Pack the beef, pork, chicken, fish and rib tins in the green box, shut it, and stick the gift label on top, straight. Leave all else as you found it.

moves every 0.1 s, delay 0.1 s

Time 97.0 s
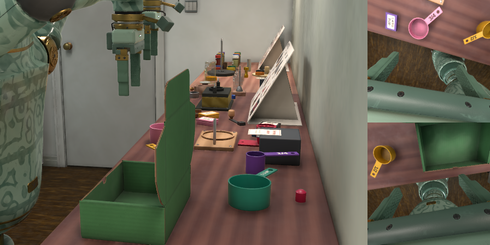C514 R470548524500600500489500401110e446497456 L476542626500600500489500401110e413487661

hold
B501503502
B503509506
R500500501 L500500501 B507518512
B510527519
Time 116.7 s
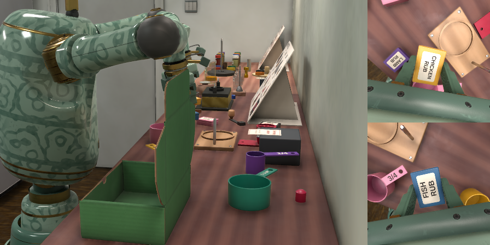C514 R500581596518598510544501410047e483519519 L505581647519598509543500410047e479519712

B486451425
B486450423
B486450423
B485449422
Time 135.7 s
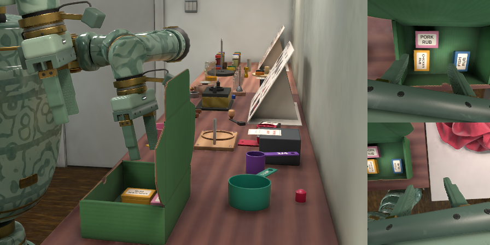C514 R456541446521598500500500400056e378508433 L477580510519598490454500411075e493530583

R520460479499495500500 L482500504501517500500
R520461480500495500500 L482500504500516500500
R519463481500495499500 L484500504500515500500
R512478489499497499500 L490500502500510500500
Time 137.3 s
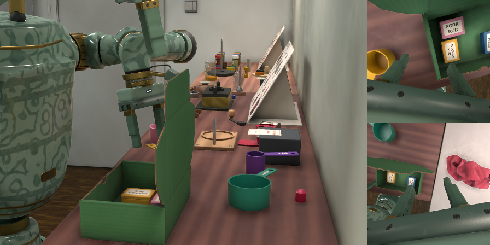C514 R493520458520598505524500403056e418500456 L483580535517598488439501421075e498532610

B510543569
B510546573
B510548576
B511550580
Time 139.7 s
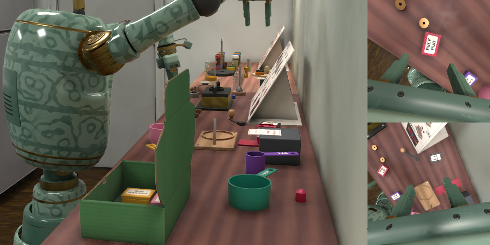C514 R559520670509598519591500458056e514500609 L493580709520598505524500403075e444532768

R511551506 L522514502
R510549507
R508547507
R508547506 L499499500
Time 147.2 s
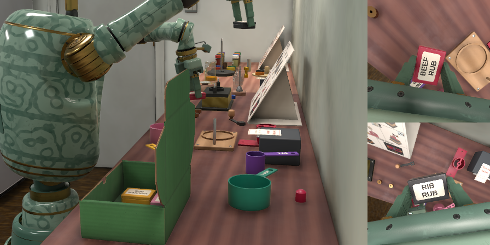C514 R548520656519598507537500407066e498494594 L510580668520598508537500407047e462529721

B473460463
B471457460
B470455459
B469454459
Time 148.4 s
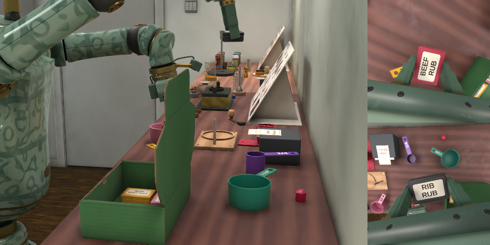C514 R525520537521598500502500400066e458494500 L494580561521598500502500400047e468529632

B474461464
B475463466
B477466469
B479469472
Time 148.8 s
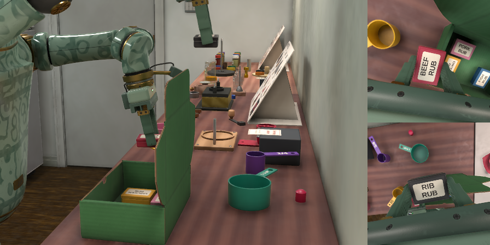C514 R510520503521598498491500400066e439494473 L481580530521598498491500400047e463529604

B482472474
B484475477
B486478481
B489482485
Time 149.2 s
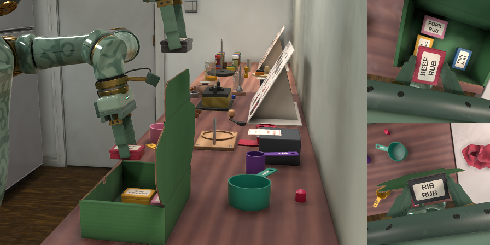C514 R495520477520598496482500402066e420494452 L469580507521598496482500402047e457529580

B492487488
B494491491
B497495495
hold
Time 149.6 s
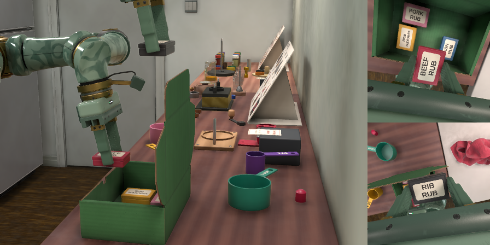C514 R489520468520598496479500402066e415494447 L463580499521598496479500402047e455529574

hold
hold
hold
hold
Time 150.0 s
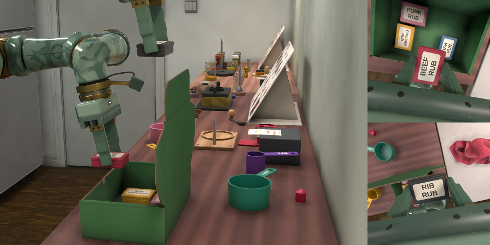C514 R489520468520598496479500402066e415494446 L463580498521598495479500402047e455529573

L516507500
L531517500
L524529500
L509538500
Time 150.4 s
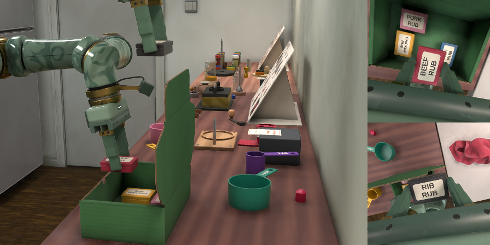C514 R488520467520598496479500402066e415494446 L470584498520598496479500402047e455533573

L500543500
L499542501
L499530500
L499517500500500500510
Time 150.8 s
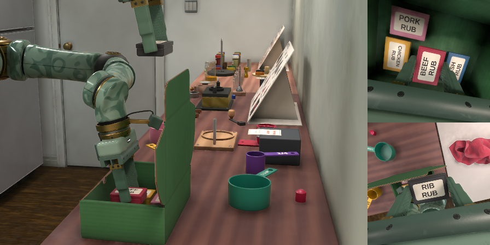C514 R488520467520598496479500402066e415494446 L472602498521598496479500402047e455545573

L499507500500500500509
L499502500
hold
hold
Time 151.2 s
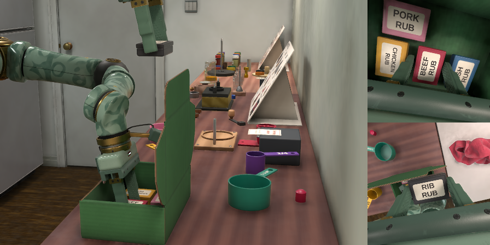C514 R488520467520598496479500402066e415494446 L472607498521598496479500402056e454548573

hold
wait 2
L500480500
L499460500
L499452500
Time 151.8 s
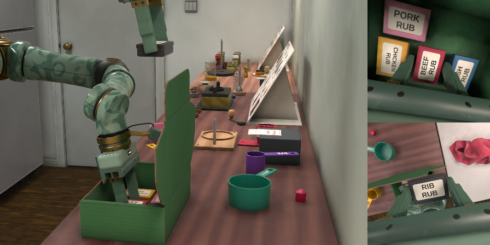C514 R489520467520598496479500402066e415494446 L472601498521598495479500402056e455543573

R497502502 L497454501e501473501
R487516508 L491461505
R476532515 L482471509
R474541517 L471483514
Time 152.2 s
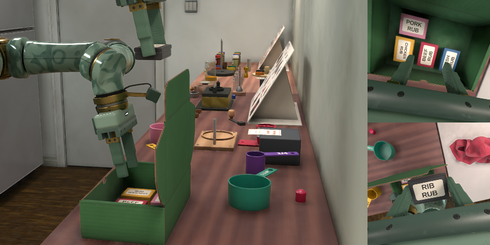C514 R486524469520598495479500402066e414494443 L471585499521598495479500402056e455534574

R479546517 L464494518
R486549517 L462500520
R492550515 L461501520e499491513
R496551513 L460501520e499492512
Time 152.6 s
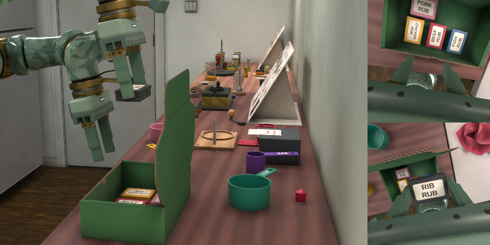C514 R477546477520598495479500402066e413501432 L455580507521598495479500402056e455526582

R500551512 L462501519e499491510
R506550511 L477501512e499494504
R512549509 L492501505
R518550508500499499500
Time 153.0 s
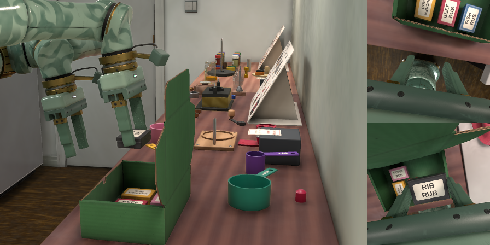C514 R478566481520598495479500402066e417510432 L443580513521598495479500402056e454523584

R519544506 L499500500
R512526503
R504507501
hold
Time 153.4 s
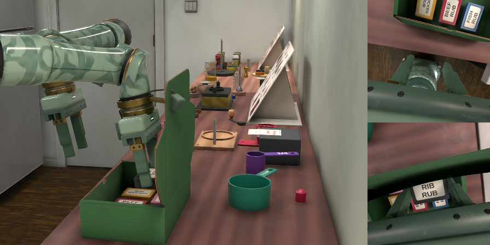C514 R485584484520598496479500402066e423521436 L442580513521598496479500402056e454523584

hold
hold
hold
R500498499
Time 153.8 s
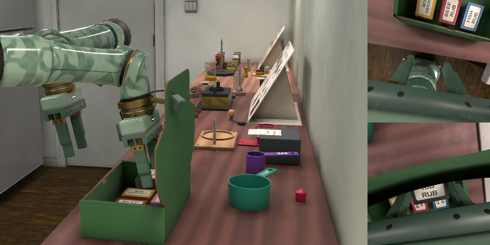C514 R485584484521598496479500402066e423521436 L442580513520598496479500402056e454523584

L500500499
L500500499
hold
hold
R503517500500498500500
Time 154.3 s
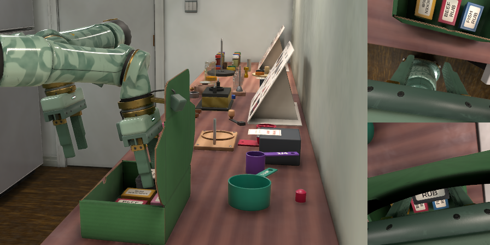C514 R485584484521598496479500402066e423521436 L442581513520598496479500402056e455524584

R507535500500496500500
R505543500
R501540500
R499529501
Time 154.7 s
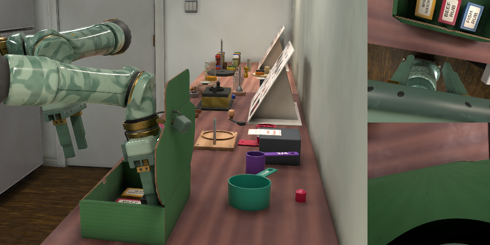C514 R488596484520598496483500402066e425529437 L443581513520598496479500402056e455524584

R499517501500499499510
R499507500500499500509
R499503500500500500500
R500500500
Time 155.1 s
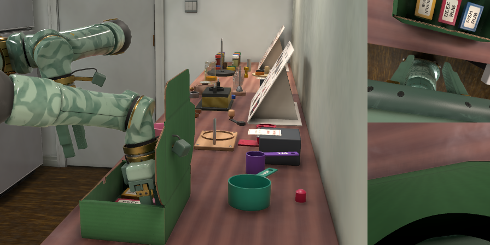C514 R487606484521598497483500401075e425535437 L442580513521598496479500402056e455524584

hold
hold
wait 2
R499480500 L511496506498507498468
R500462500 L523492513495515497500
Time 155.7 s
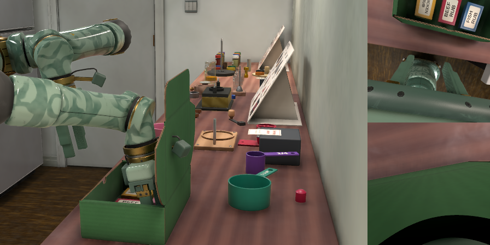C514 R488606484521598496483500401075e425535437 L442580513521598496479500402056e455524584

R500455501 L528491516495519496500
R499457500500499500460e496474499 L528492515495519496500
R494459494501496499460e491474490 L528492514495518496500
R489465490502491498460 L526492515495518496500
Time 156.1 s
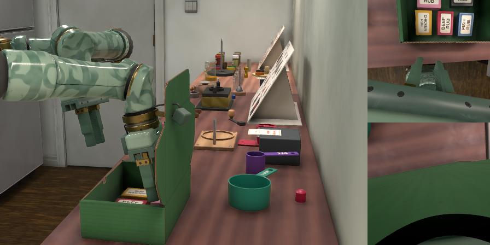C514 R488588484521598497484500401064e424525436 L454577519522596483455495411024e454532599

R486476487502487497500 L526491515495518496500
R485487484503484496500 L527491514495518496500
R486491482504483496500 L527491514495519496500e491520521
R489492481503483496500 L526491514495519496500
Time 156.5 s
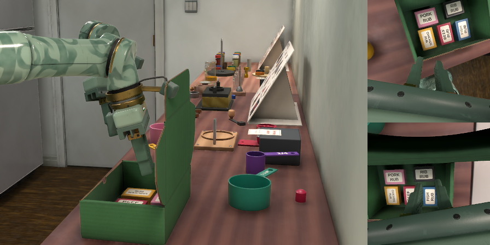C514 R482577478527596504502504400024e417520424 L466573525521593469432491427024e450541612

R492492482503484496500 L526492514495518496500
R494492481503484496500 L526492514495518496500
R495492481503483496500 L525491514495518496500
R496493481504483496500 L525491513495518496500
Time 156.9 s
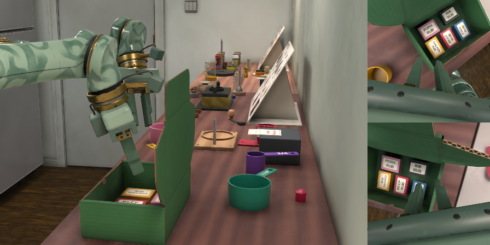C514 R478573470531594516528507404024e408525412 L478570532515589457414490450024e447547619

R498493481504483496500 L525491513495518496500
R499492481503483496500 L525491512495518496500
R499491481503483496500 L525491511495518496500
R499492481503483495500 L525492509495518496500
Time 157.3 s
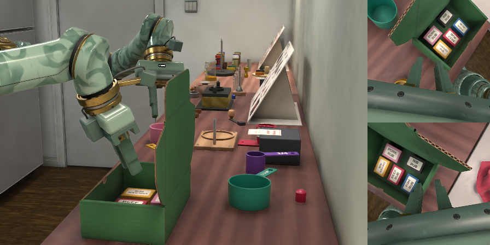C514 R477569460531590531555509417024e400531404 L490566538504584446402492480024e447550618

R501493482503484495500 L525491507496518496500
R502492484503483496500 L526491504496518496500
R504492485503483496500 L526491502495518496500
R506492487504483495500 L524492501495517496500
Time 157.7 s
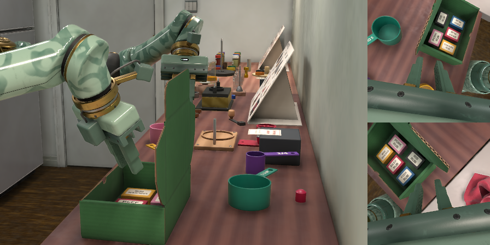C514 R478566453529587541573508432024e397533402 L500562541494580441400496505024e450548611

R507492489504483495500 L514495500497510497500
R508492490503484495500
R510491493503483495500
R511491495503483496500
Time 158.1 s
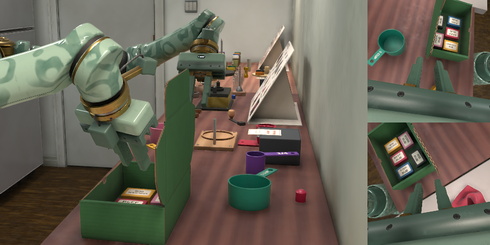C514 R482563447522581554589505456024e402535405 L507561541487577438402500521024e453544603

R513492495503484496500 L500499500
R512492496502485495500
R507494499501490497500
hold
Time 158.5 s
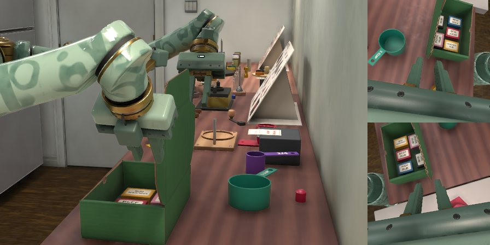C514 R487559446514578561598500478024e410534413 L507560541487578438402500520024e453544603

hold
hold
hold
hold
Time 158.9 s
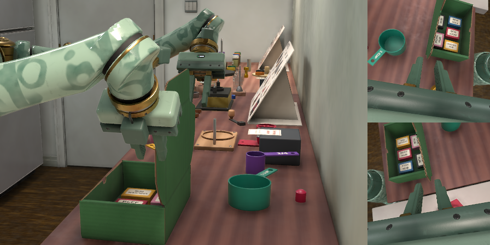C514 R487559446513578561598500479024e410534413 L507560541487578438402500520024e453544603

R499500500
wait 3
R501509508 L497511491
R503519515 L494522481
R504522518 L494526478
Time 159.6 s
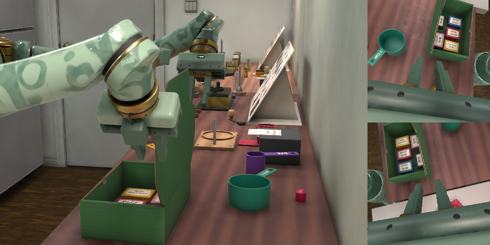C514 R488562448513578561598500479024e410537413 L506564538487578438402500520024e453548602

R503519516 L495523480
R501512511500499499500 L497514488
R500505505 L498505495
R500501502
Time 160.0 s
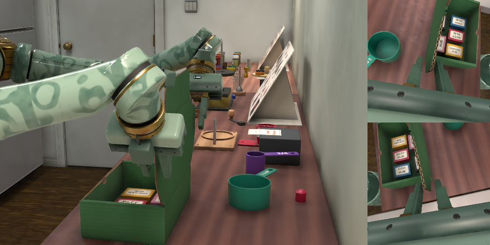C514 R489569453513578561598500480024e411540414 L505572531487578438402500520024e453552600

L499500500
hold
R499499500500500500476 L500500500500500500476
hold
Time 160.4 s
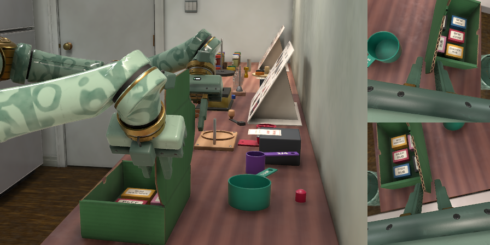C514 R489570454513578561598500480024e411540414 L505572531487578438402500520019e453552600

L499499500
hold
R499499500500502500500 L499499500500499500500
R496499501500508500500e489499488 L496499500500493500500
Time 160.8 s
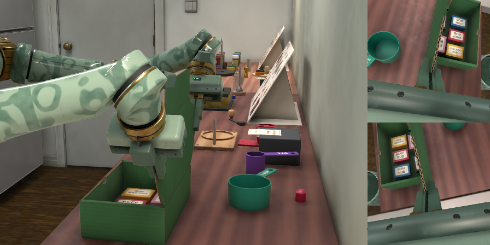C514 R489570454513578561598500480002e411540414 L505572531487578438402500520002e453552600

R494500502500515500500e480498480 L493499501500485500500
R492500503500518500500e478500479 L491499501500482500500
R492500503500519500500 L491499500500482500500
R493500503500519500500 L491499499500482500500
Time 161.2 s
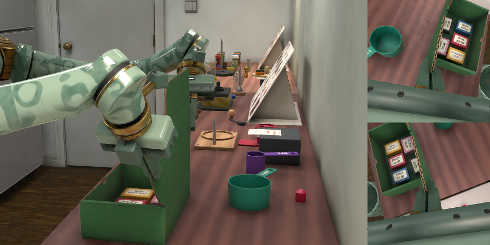C514 R487570454525578558592500462002e404540407 L503572531499578437400500502002e450556607

R493500504500518500500 L491499498500482500500
R494499504500518500500 L492499498500482501500
R494499505500519500500 L492500497500482501500e495504508
R494499505500519500500 L492500497500481500500
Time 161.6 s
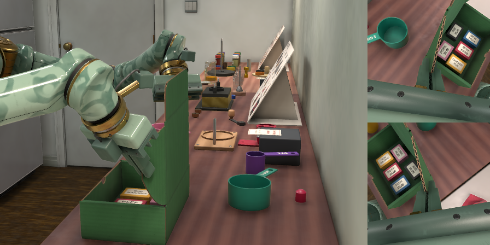C514 R484570456540577549578500437002e397540401 L499572531517578439403500474002e446558615

R494499506500518500500 L492499497500482500500
R495499506500518500500 L493499496500482501500
R496499506499518500500 L493499495500482501500
R497499506499518500500 L493500495500482501500
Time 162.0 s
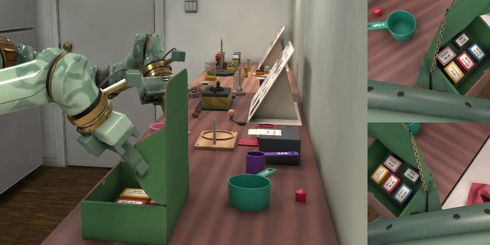C514 R482569459552577536557500418002e394537399 L496572529534577446415500447002e445558617

R497499507500518500500 L493500495500482501500
R497499507500519500500 L494500494501483501500
R497498507499519500500 L495499494501482501500
R498498507499518499500 L495500494500482501500
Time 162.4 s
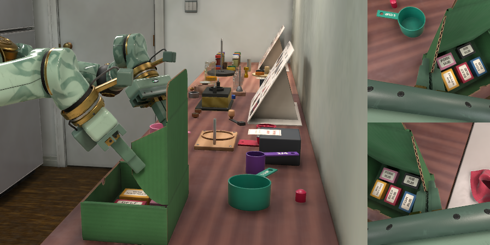C514 R481570461560578520531501405002e396534401 L494572527547577458433500426002e447556615

R499498507499518499500 L495500494500483500500
R499498507499518499500 L495500493500482500500
R499499508499518498500 L496500493500482500500
R498500508499517496500 L495501493499483498500
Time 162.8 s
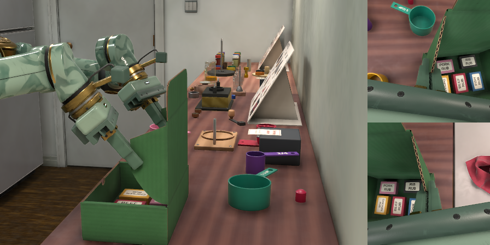C514 R480570465563578500500500400002e404529407 L491572524559577475460500408002e451552605

R497501508499517493500 L494503494499484495500
R495503507498514490500e512494513 L492505496498487491500
R493505506497511487500 L490507497496489488500
R491507505497506484500 L490509499496494485500
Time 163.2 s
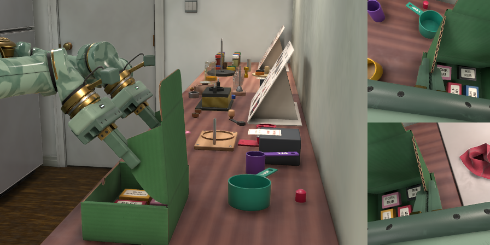C514 R478571468570570484477501403002e409527413 L489574522571569487482500402002e453553599

R490509503496502482500 L490511501496498483500
R490510503495500482500 L490512502497500483500
R491511503495500483500 L491513502497500484500
R492512502495499483500 L492514502497500484500
